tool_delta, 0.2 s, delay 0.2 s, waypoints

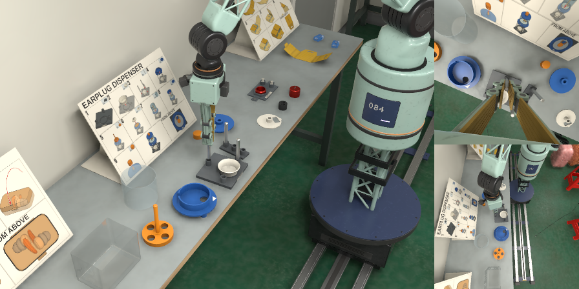R -23 1014 1319, 0 100 0, 23 0 97, 10. Base. Camera 1141, 0 62 78, 100 0 0

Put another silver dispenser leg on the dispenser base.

R500500516500500500490 B500500500
